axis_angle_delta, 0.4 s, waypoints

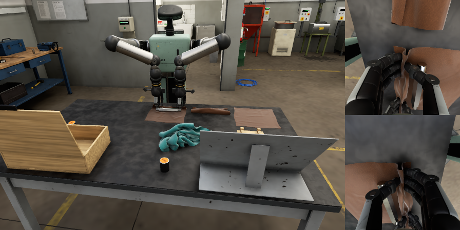R 425 -70 18, 0 1 -100, -99 12 0, 5, tips 0 -13 145, 23 11 146, 0 9 147, -23 9 147. L 439 88 18, -1 0 -100, 99 -12 -1, 6, tips 0 13 144, 23 -9 146, 0 -11 146, -23 -9 146. Base. Camera 1799 141 666, -88 -7 -46, -7 100 -3

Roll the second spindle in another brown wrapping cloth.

right position: 0.2 0.0 -0.3; rotation: -0.76 -0.17 -0.63 0.1; gripper: 0.0; thumb: 0.0 0.7 0.0; index: 0.0 -0.6 0.0; middle: 0.0 -0.7 0.0; ring: 0.0 -0.8 0.0
left position: 0.2 0.0 -0.3; rotation: 0.34 0.75 0.57 0.1; gripper: 0.0; thumb: 0.0 -0.5 0.0; index: 0.0 0.6 0.0; middle: 0.0 0.2 0.0; ring: 0.0 0.7 0.0
base: 0.0 0.0 0.0
